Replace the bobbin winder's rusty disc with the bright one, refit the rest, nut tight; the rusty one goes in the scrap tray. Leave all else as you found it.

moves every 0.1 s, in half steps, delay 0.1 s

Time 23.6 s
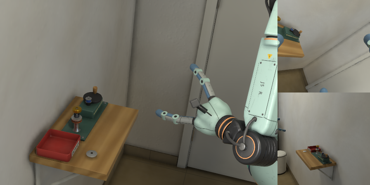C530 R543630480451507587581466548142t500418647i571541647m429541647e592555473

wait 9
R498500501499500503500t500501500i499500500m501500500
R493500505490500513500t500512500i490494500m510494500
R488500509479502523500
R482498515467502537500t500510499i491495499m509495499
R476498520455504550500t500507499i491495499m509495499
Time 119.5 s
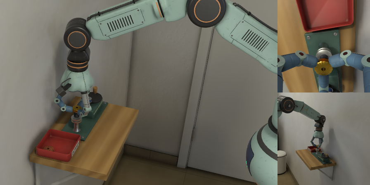C530 R470670516500600500456500590021t500481631i516508632m484509631e552580519

R500498500500568500500t500503499i495498498m504497498
R500498500500530500500t500499500i501500500m499500500
R500498500500510500500t500497500i503501500m498502500
Rt500495499i504502499m497502499
hold
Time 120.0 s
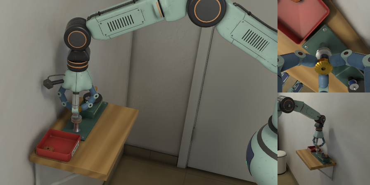C530 R470669516500600500497500600026t500478632i519509632m482510632e552580519

Rt500498500i503502500m498501500
R500500500500492500500t500499501i502502501m498501501
R500500500500456500500i501502501
R500500500500416500500
R500500500500398500500
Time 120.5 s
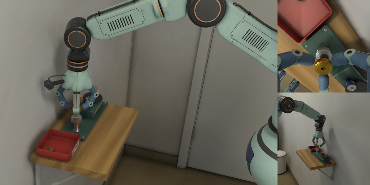C530 R470669516500600500483500599033t500475632i522511632m479512632e552580519

R500500500500396500500m499501500
R500500500500396500500
R500502500500396500500
R500500500500396500500
R500500500500394500500
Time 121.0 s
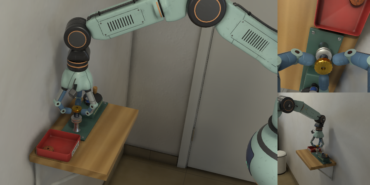C530 R470670516500600500406500533034t500475632i522512632m478513632e552580519

R500500500500394500500
R500500500500394500500
R500500500500394500500
R500500500500394500500
R500500500500396500500
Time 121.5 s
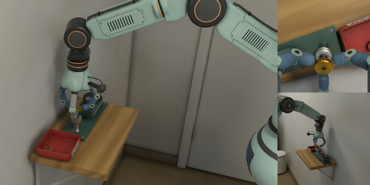C530 R470669516500600500420500440034t500475632i522512632m478513632e552580519

R500500500500394500500
R500500500500396500500
R500500500500396500500
R500500500500396500500
R500500500500394500500
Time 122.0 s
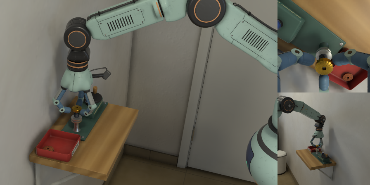C530 R470669516500600500506500400034t500475632i522512632m478513632e552580519

R500500500500394500500
R500500500500400500500t500505500i496498500m504498500
R500500500500426500500
R500500500500456500500i496498500m504498500
R500500500498480501500t500503500i496498500m504497500
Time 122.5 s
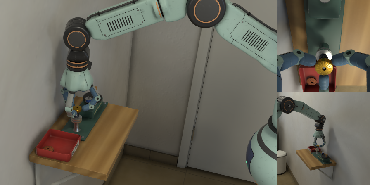C530 R470669516501600500577500436027t500479632i519511633m481511632e552580519

R500500500498492501500i499500500
R500500500501496502500t500500499i497498498m503498498
R500500500500506500500t500505496i490494493m509495493
R500500500500544500500t500507495i487492491m512493491
R499500503500584500500
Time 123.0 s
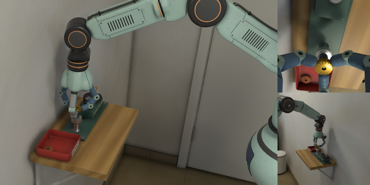C530 R470670516500600500578500437023t500480631i517509632m483510632e552580519

R498498501500604500500t500507496
R498498501500608500500t500508495i486493491m513493492
R498498501500608500500t500510494i485492489m514492490
R499498503500608500500i484491488m515491489
R501498502499608498500
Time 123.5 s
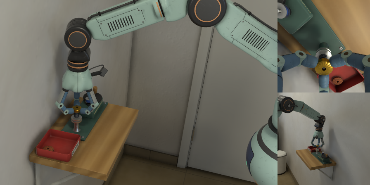C530 R470670516500600500493500400022t500481631i517509632m484509631e552580519

R500498500499608498500
R498498501500608500500m514492490
R499498503500608500500
R501498502500608500500
R500498500500608500500
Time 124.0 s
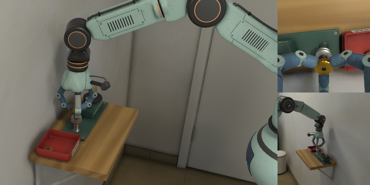C530 R470670516500600500412500453022t500481631i517509631m484509631e552580519

R500498500500608500500
R500498500500608500500
R498498501500608500500
R498498501500608500500
R500498500500608500500
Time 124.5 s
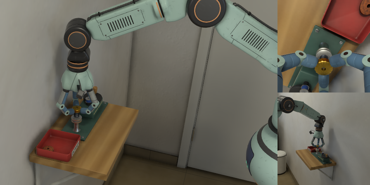C530 R470670516500600500413500549022t500481631i517508631m484509631e552580519

R500498500500608500500
R500498500500608500500
R498498501500602500500t500508495i488494492m511494493
R498498501500568500500t500503499i495498498m504498498
R500498500500532500500t500499500i501500500m499500500
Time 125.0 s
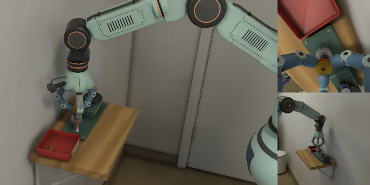C530 R470670516500600500489500599022t500481631i516509631m483509631e552580519

Rt500497500i503501500m498501500
Rt500496499i504502499m497502499
hold
Ri502501500
R500500500500492500500t500499501i501501501m499501501
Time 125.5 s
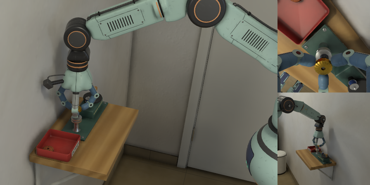C530 R470670516500600500496500600031t500476631i520511631m480511631e552580519

R500500500500456500500i501501501m499501501
R500500500500418500500t500499501i501502501m499501501
R500500500500400500500t500499501m499501501
R500500500500396500500
R500500500500396500500
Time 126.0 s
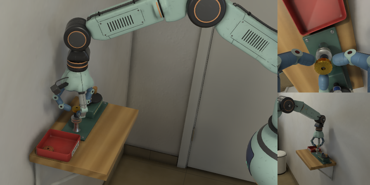C530 R470670516500600500440500580034t500475632i521513632m479512632e552580519

R500500500500394500500
R500500500500394500500
R500500500500396500500
R500500500500396500500
R500500500500394500500
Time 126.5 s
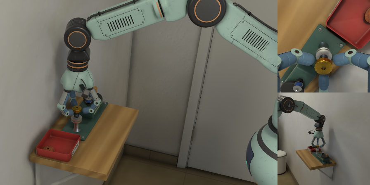C530 R470670516500600500400500494034t500475633i522513632m479512632e552580519

R500500500500394500500
R500500500500396500500
R500500500500394500500
R500500500500396500500
R500500500500394500500
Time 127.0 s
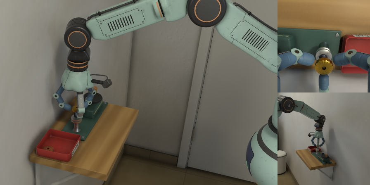C530 R470670516500600500449500414034t500475633i522513632m479512632e552580519

R500500500500394500500
R500500500500394500500
R500500500500394500500
R500500500500394500500
R500500500500400500500t500506500i496497500m504498500
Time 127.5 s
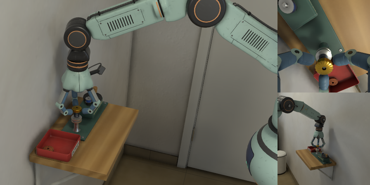C530 R470670516500600500544500410034t500475633i522513632m479512632e552580519

R500500500501428502500
R500500500501458502500i496497500m504497500
R500500500500480500500t500503500i496498500m504497500
R500500500500492500500t500501499i496498498m503498498
R500500500500496500500t500506495i490494493m510495493
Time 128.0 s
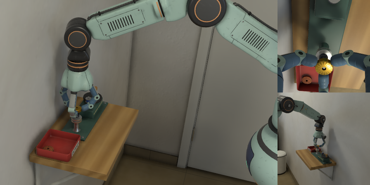C530 R470670516500600500581500441025t500480633i518510633m482510633e552580519

R500500500500506500500t500510492i485491488m516492488
R498500501500544500500t500511492i484490487m517492487
R498498501500584500500t500510494i485491489m516492489
R501498502500604500500
R501498502500608500500m514490490
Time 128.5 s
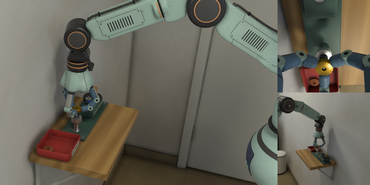C530 R470670516500600500551500414022t500482631i517508631m485510631e552580519

R500498500500608500500i484493489
R500498500500608500500
R500498500500608500500
R500498500500608500500
R500498500498608501500
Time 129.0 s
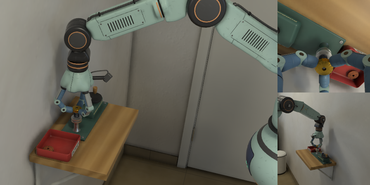C530 R470670516500600501455500411021t500482631i517508631m485510631e552580519

R500498500498608501500
R500498500499606498500
R500498500499608498500
R498498501500608500500
R498498501500608500500
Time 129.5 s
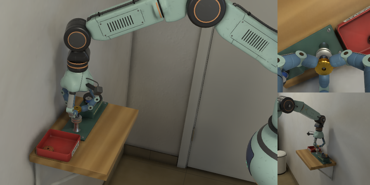C530 R470670516500600500400500491022t500481631i517508631m485510631e552580519

R500498500500608500500
R498498501500608500500
R498498501500608500500
R498498501500608500500
R498498501500608500500
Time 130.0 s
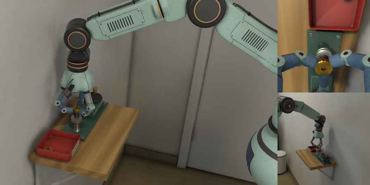C530 R470670516500600500431500573022t500481631i517508631m484509631e552580519

R498498501500600500500t500508495i487495492m510493492
R498498501500566500500t500503499i495498498m504497498
R498498501500530500500t500499500i501500500m500501500
R500498500500510500500t500497500i503501500m498502500
Rt500496499i504502499m497502499
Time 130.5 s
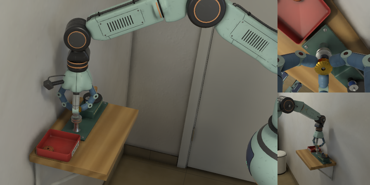C530 R470670516500600500496500600025t500479632i518509632m483510632e552580519

hold
Rt500498500i502501500
R500502500500492500500t500499501i501502501m498501501
R500502500500456500500t500499501
R500500500500416500500t500499501i501502501m498501501
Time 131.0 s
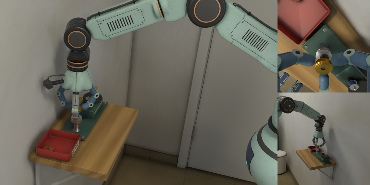C530 R470670516500600500490500600032t500476632i521511632m480512632e552580519

R500500500500398500500
R500500500501396502500
R500500500500394500500
R500500500500396500500
R500500500500396500500
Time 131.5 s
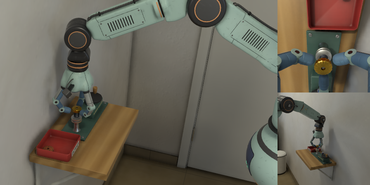C530 R470670516500600500414500551035t500475632i522512632m478513632e552580519

R500500500500394500500
R500500500500394500500
R500500500500394500500
R500500500500394500500
R500500500500396500500
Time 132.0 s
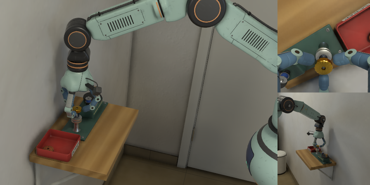C530 R470670516500600500410500456035t500475632i522512632m478513632e552580519

R500500500500396500500
R500500500500396500500
R500500500500394500500
R500500500500394500500
R500500500500396500500
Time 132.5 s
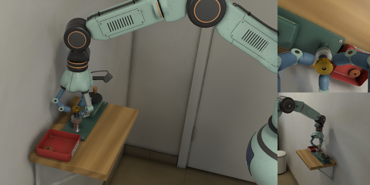C530 R470670516500600500486500401035t500475632i522512632m478513632e552580519

R500500500501394502500
R500500500501394502500
R500500500500400500500t500506500i496498500m504498500
R500500500500428500500
R500500500500458500500i496498500m504498500
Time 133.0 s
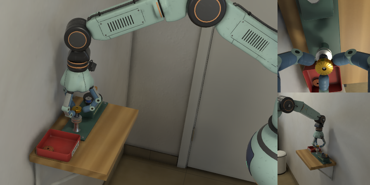C530 R470670516500600500572500430030t500478633i520512632m480512632e552580519

R500500500500478500500t500503500i496498500m504498500
R500500500t500500499i497499499m503498499
R500500500500498500500t500505496i491495494m509495494
R500500500500506500500t500510493i486491489m515491489
R500500500500544500500t500511493i485491488m516491488
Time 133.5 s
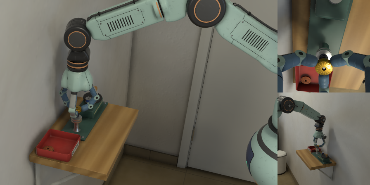C530 R470670516500600500581500441023t500481632i517510632m483510632e552580519

R500498500500586500500i485492489
R499498503500604500500i485492490m514491490
R501498502500608500500
R500498500500610500500
R500498500500610500500
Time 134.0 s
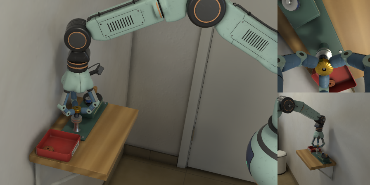C530 R470670516500600500512500401021t500482631i517509631m484510631e552580519

R500498500500608500500
R500498500499608498500
R498498501499610498500
R498498501500608500500
R500498500501608502500
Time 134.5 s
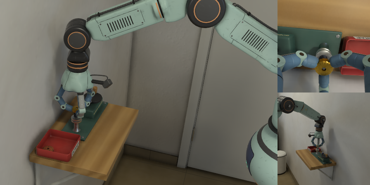C530 R470670516500600500422500437021t500482631i517509631m484509631e552580519

R500498500500610500500
R498498501500610500500
R498498501500608500500
R500498500500608500500
R500498500498610501500
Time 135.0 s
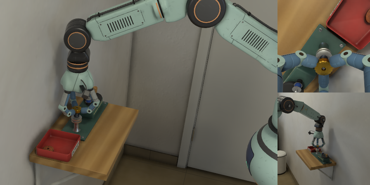C530 R470670516500600500406500533021t500481631i517508631m484509631e552580519

R498498501500610500500
R498498501500608500500
R498498501500608500500
R500498500500600500500t500508496i489494493m511493493
R500498500500564500500t500503499i496498498m504498498
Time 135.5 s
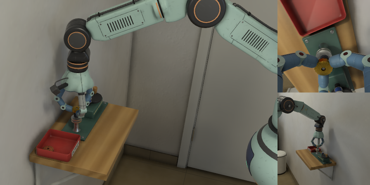C530 R470670516500600500478500597021t500481631i516508631m484509631e552580519

Rt500499500i501500500m499500500
R498498501500498500500t500497500i503501500m498501500
R498500501500482500500t500496499i504502499m497502499
R500500500500448500500t500497499
R500500500500414500500
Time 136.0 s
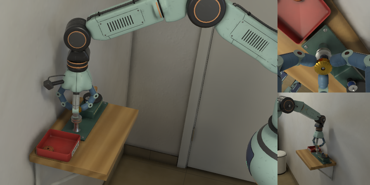C530 R469670516500600500490500600028t500478632i519510631m481510632e552580519

R500500500500400500500i501501501m498501501
R500502500500396500500t500499501i501501501
R500500500500396500500i501502501m499501501
R500500500500394500500t500499501m499501501
R500500500500394500500
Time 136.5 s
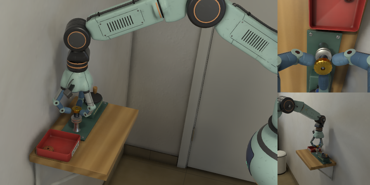C530 R469670516500600500412500547033t500475632i522512632m479512632e552580519

R500500500500396500500
R500500500500396500500i500500501
R500500500500396500500
R500500500500396500500
R500500500500396500500
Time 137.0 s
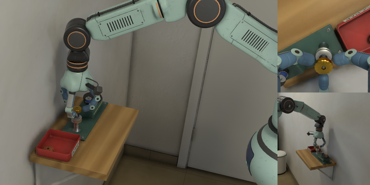C530 R469670516500600500412500453035t500475632i522513633m478512633e552580519

R500500500500396500500
R500500500500396500500
R500500500500394500500
R500500500500402500500t500505500i495497500m505497500
R500500500500428500500
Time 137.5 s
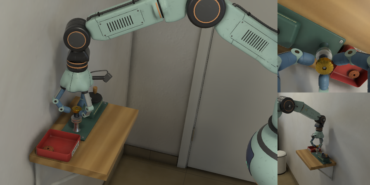C530 R469670516500600500489500401034t500475632i522512633m478512633e552580519

R500500500500456500500
R500500500500480500500t500503500i500500499m504498500
Rt500503500i500500499m501500499
Rt500500499i496497498m504498498
Rt500504497i489494494m509495494
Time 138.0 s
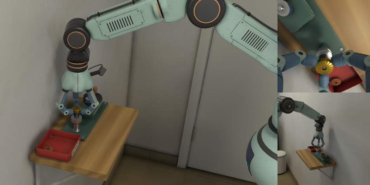C530 R469670516500600500518500402025t500481633i519511633m483510633e552580519

R502500499500508500500t500507494i485491490m514492490
R501500502500544500500t500510493i484490488m516491488
R501498502500584500500i484491489
R501498502500604500500t500510494i483491488m516491488
R501498502500606500500t500512493i481490486m518490486
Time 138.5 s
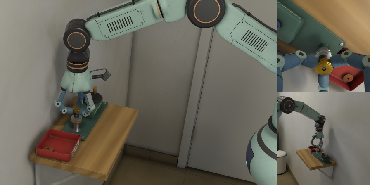C530 R470670516500600500466500406021t500481631i517509632m484509632e552580519

R501498502500606500500t500513492i479489484m520489484
R500498500500608500500t500514491i478489483m521488483
R500498500500608500500t500513491m520488483
R500496500500608500500i479490484m519488484
R500496500500606500500t500511493i481491487m517489487
